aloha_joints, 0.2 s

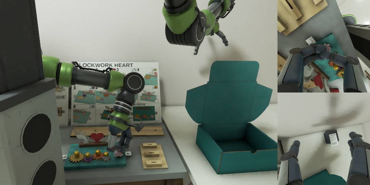R joints 22 37 79 32 -105 51, 730 -424 347, 56 -20 -81, 21 -91 36, 126, tips 0 -75 146, 12 74 147, -12 74 147. L joints -63 9 70 30 -106 50, 208 -144 33, -1 0 -100, -97 26 1, 0, tips 0 0 124, 12 -1 128, -12 -3 128. Torso joints 779. Base. Camera -356 -357 463, 91 24 -33, 27 -96 3
[-1.100, 0.165, 1.221, 0.524, -1.858, 0.865, 0.00, 0.000, 0.000, 0.124, 0.012, -0.001, 0.128, -0.012, -0.003, 0.128, 0.391, 0.642, 1.371, 0.558, -1.840, 0.882, 1.00, 0.000, -0.075, 0.146, 0.012, 0.074, 0.147, -0.012, 0.074, 0.147, 0.779, 0.000, 0.000, 0.000]

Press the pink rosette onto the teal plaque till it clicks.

[-1.135, 0.106, 1.391, 0.532, -1.841, 0.925, 0.00, 0.000, -0.004, 0.122, 0.012, 0.002, 0.126, -0.012, 0.001, 0.126, 0.389, 0.641, 1.374, 0.557, -1.841, 0.884, 1.00, 0.000, -0.075, 0.146, 0.012, 0.074, 0.147, -0.012, 0.074, 0.147, 0.779, 0.000, 0.000, 0.000]
